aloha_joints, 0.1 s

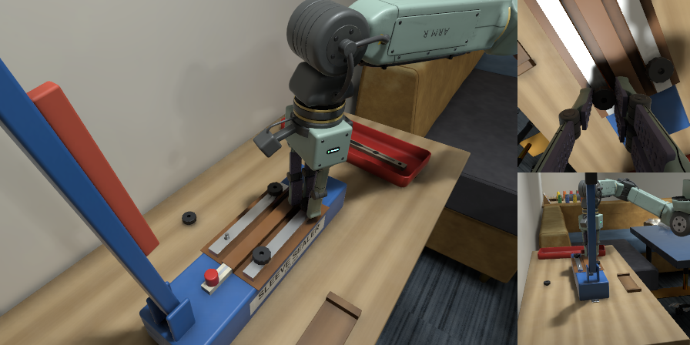R joints 47 110 -77 115 -67 92 0, 631 109 94, 0 0 -100, 95 -32 0, 24. Torso joints 540. Base. Camera 394 417 461, 58 -51 -63, -67 -74 -2
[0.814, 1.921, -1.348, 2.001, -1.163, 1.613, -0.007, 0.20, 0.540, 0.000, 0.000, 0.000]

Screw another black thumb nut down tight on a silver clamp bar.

[0.818, 1.928, -1.350, 1.999, -1.155, 1.609, 0.483, 0.13, 0.540, 0.000, 0.000, 0.000]
